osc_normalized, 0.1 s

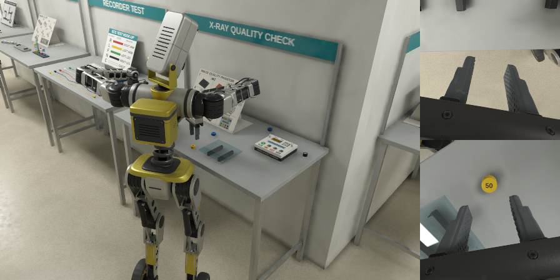R 281 -60 78, 0 0 -100, 69 72 0, 48. L 440 355 115, 0 0 -100, -69 -72 0, 38. Base. Camera -1293 -584 984, 84 23 -49, 27 -96 0

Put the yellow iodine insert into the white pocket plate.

[-0.010, 0.011, -0.050, 0.000, 0.000, 0.000, 0.13, 0.000, 0.000, 0.000, 0.000, 0.000, 0.000, 0.32, 0.000, 0.000, 0.000]
